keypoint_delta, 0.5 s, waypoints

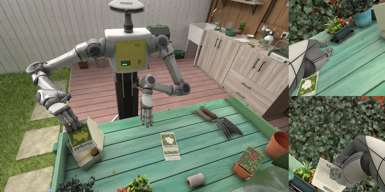R -276 523 397, 58 64 -49, 46 -76 -45, 0, tips 18 45 133, 25 58 135, 6 57 135, -11 56 131. L 12 682 607, -19 94 -27, -16 24 96, 38, tips 30 -105 101, 28 -152 109, 5 -165 111, -19 -156 106. Camera 781, 3 64 77, 100 -4 0

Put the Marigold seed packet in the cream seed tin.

R455579503516513550519515550t497510497i498491496m500498499r500499499 L500500499501499497499502506t500501501i500498496m500501501r500500500
